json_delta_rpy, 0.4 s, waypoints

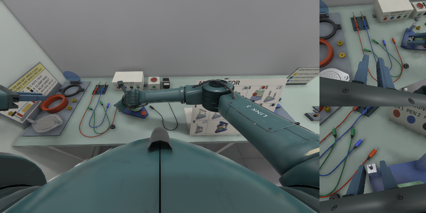R 492 220 70, 44 56 -70, 79 -62 0, 30. L 393 474 233, 64 -29 -71, -42 -91 0, 17. Base. Head 0 52. Camera 104 0 542, 62 0 -79, 0 -100 0

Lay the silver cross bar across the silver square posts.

{"right": {"position": {"x": -0.2, "y": 0.3, "z": 13.6}, "rotation": {"roll": -0.1, "pitch": 0.1, "yaw": 0.0}}, "left": {"position": {"x": 0.2, "y": -24.4, "z": 7.5}, "rotation": {"roll": 0.2, "pitch": 0.3, "yaw": -2.2}, "grip": 0.29}, "base": {"forward": 0.0, "left": 0.1, "turn_left": 0.0}}
